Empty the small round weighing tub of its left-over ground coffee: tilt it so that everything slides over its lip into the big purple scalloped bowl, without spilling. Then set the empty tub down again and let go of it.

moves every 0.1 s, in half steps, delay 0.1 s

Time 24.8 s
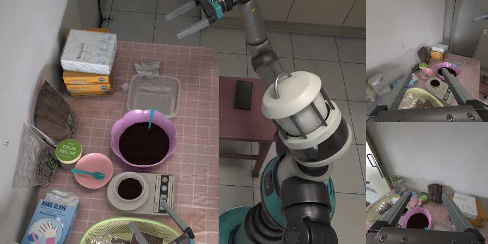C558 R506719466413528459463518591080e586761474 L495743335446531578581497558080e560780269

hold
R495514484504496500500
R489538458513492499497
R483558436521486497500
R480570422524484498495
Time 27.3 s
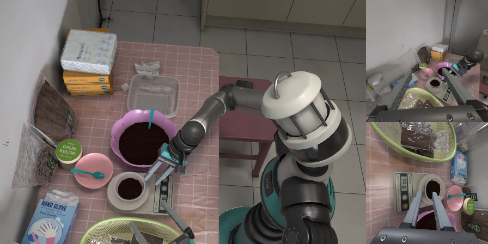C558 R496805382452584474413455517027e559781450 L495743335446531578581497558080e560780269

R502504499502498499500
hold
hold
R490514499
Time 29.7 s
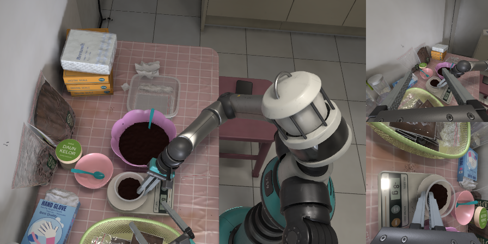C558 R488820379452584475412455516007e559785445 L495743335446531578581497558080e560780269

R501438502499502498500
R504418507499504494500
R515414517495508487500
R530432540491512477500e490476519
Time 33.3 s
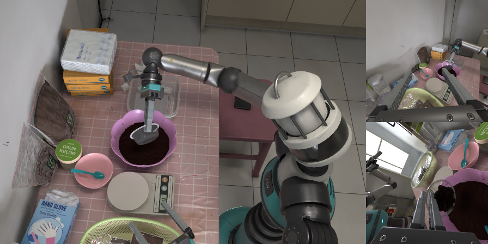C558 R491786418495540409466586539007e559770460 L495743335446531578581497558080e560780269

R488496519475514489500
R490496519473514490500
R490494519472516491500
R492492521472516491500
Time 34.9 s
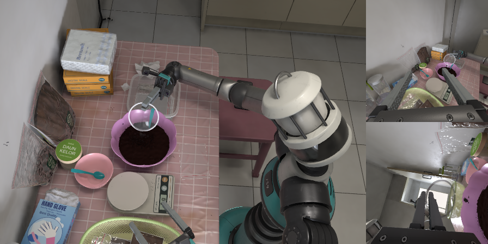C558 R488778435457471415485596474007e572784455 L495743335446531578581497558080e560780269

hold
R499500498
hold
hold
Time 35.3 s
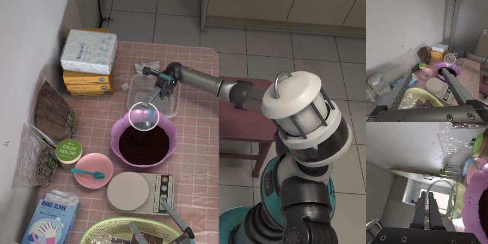C558 R488778435457470415485595474007e572784455 L495743335446531578581497558080e560780269

hold
hold
hold
hold
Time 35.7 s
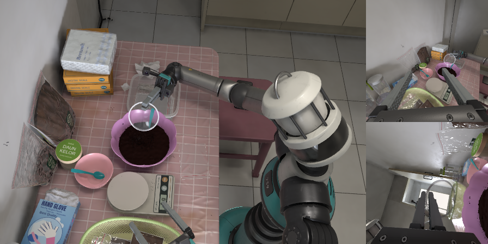C558 R488778435457470415485595474007e572784455 L495743335446531578581497558080e560780269

hold
hold
hold
hold
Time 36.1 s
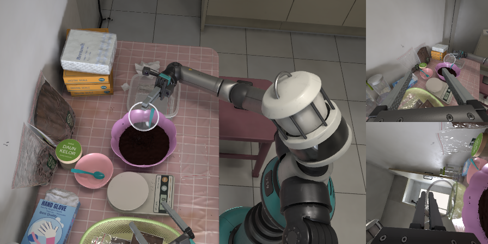C558 R488778435457470415485595474007e572784455 L495743335446531578581497558080e560780269

hold
R498504492512494500500
R497508483523488500500
R496512477532484502500
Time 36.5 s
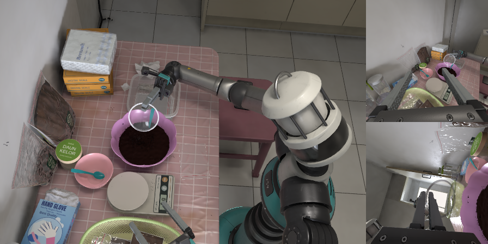C558 R487778434461477411486597481007e569782456 L495743335446531578581497558080e560780269

R498514476534482503500
R499516475534482503500
R501518474535482505500
R504518472535480508500
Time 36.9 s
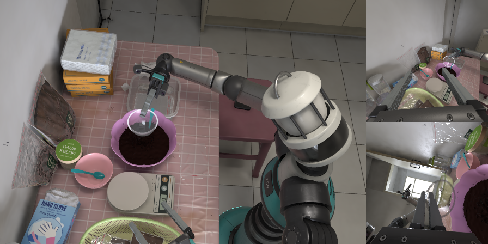C558 R487782428474500403484599504007e564776458 L495743335446531578581497558080e560780269

R505516474535482508500
R505514474535482508500
R508512474533482509500
R511510475531482510500
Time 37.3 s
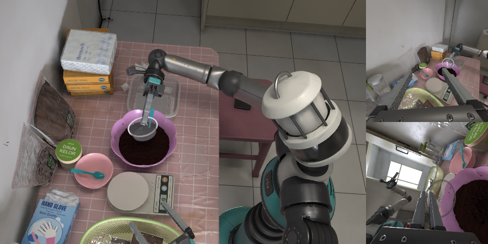C558 R488785422487523404476594526007e560772459 L495743335446531578581497558080e560780269

R512506477532482511500
R513504479533480513500e492488502
R515504478531480514500e494492501
R517504478530482515500
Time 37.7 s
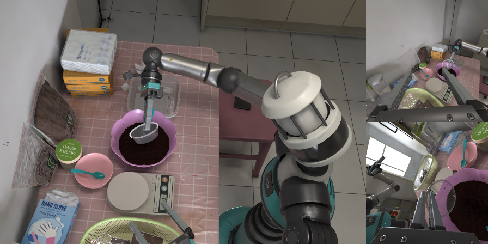C558 R491786417497545411463583543007e559770460 L495743335446531578581497558080e560780269

R518506480531482517500
R518508480529482518500
R515508478527482519500
R513506471527480519500
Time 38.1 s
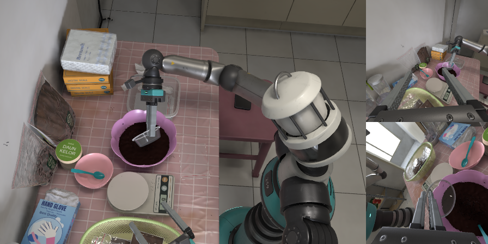C558 R495788413501563423446566553007e559768461 L495743335446531578581497558080e560780269

R509506464527480519500
R506508459526482522500
R504510456525482523500
R501510453525482523500
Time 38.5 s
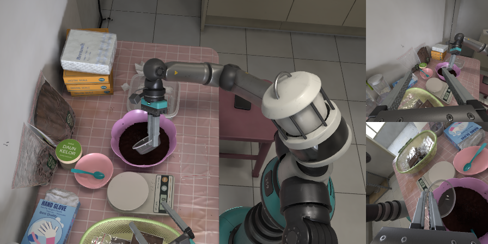C558 R497789404500578437430545555007e557767460 L495743335446531578581497558080e560780269

R495512452523482524500
R492514451521482525500
R491514452522482526500
R487514454522480526500
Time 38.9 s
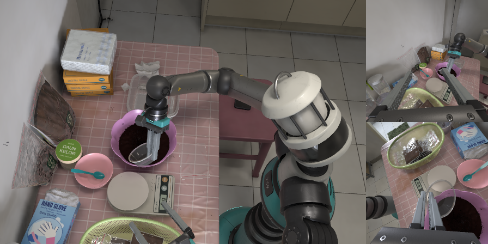C558 R495792393491588453415518550007e552768456 L495743335446531578581497558080e560780269

R487516459521480527500
R485518462519482528500
R484520465519482528500
R485520470517482529500
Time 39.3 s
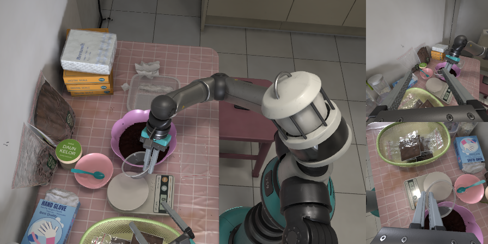C558 R492796386480591463408496540007e548769451 L495743335446531578581497558080e560780269

R485522470515482530500
R485530474515482530500
R484538477514482529500
R487552486511484526500
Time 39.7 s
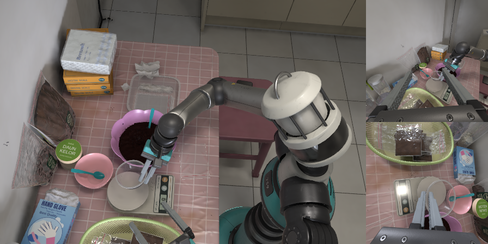C558 R488802380465589470407472525007e548772449 L495743335446531578581497558080e560780269

R493564495508488521500
R497568499504494511500
R500564500502498503500
R500550500
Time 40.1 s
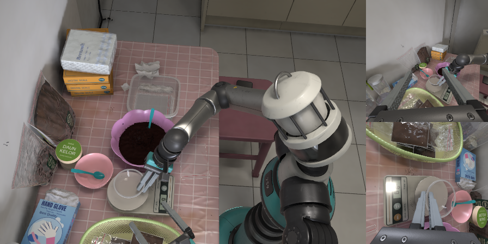C558 R488816379458586471409462518007e553777449 L495743335446531578581497558080e560780269

R500532500
R500514500
R501506502500500500500
R501504502
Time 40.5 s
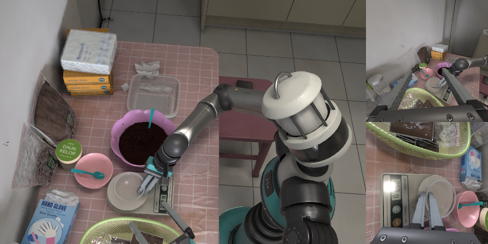C558 R487820379457586471410461518007e555779449 L496742335446531578581497558080e560780269

hold
hold
R501504502499500498519
hold
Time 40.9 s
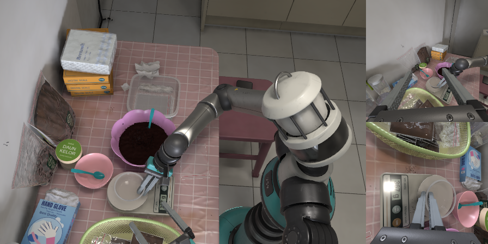C558 R487820379457585471410461518007e555779449 L496743335446531578581497558080e560780269

hold
hold
hold
hold
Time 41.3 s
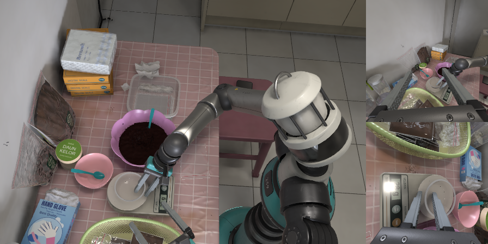C558 R487820379457586470410461518026e555779449 L495743335446531578581497558080e560780269

R505496501
R513482506
R516462512500500500507
R522444517
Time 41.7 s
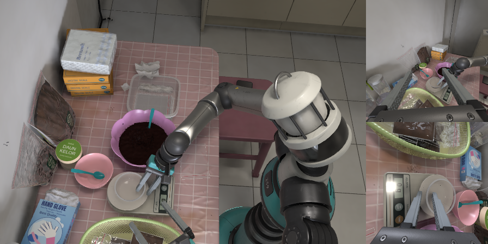C558 R490816380458586470409462518027e555777451 L495743335446531578581497558080e560780269

R527434519500500500540e504480523
R530430520500500500540
R527432519500500500538
R521440516
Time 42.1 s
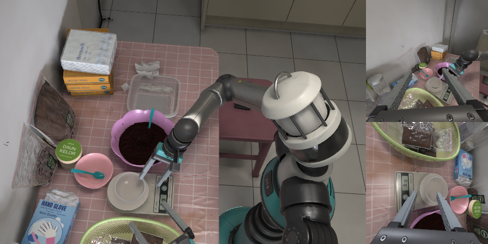C558 R496802385457585470410461518060e556772456 L495743335446531578581496558080e560780269

R515456510
R507476505502500499500
hold
hold
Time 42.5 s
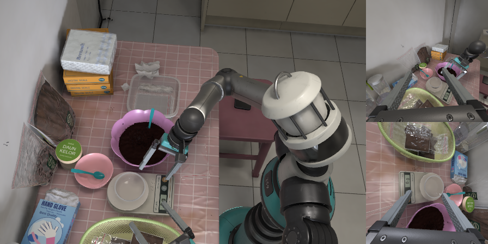C558 R498795386458586471409461518080e555769458 L495743335446531578581497558080e560780269

hold
hold
hold
hold
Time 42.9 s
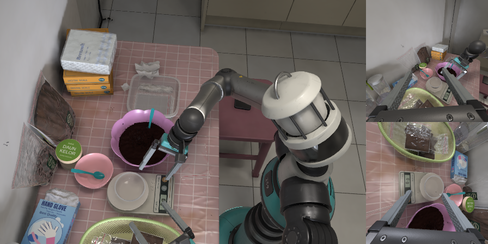C558 R497796386458586471409462518080e555769458 L495743335446531578581497558080e560780269

hold
hold
hold
hold
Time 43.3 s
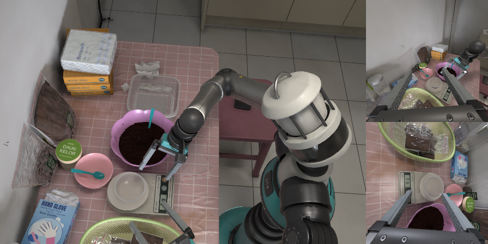C558 R497796386458586471409462518080e555769458 L495743335446531578581497558080e560780269

hold
hold
hold
hold
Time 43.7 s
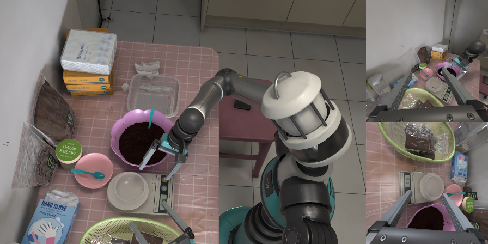C558 R497796386458586471409462518080e555769458 L495743335446531578581497558080e560780269

hold
hold
hold
hold
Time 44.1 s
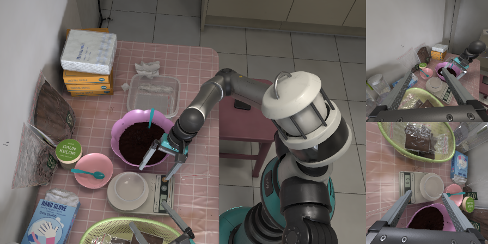C558 R497796386458586471409462518080e555769458 L495743335446531578581497558080e560780269

hold
hold
hold
hold
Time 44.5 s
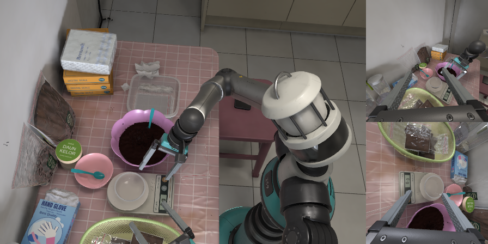C558 R497796386458586471409462518080e555769458 L495743335446531578581497558080e560780269

done
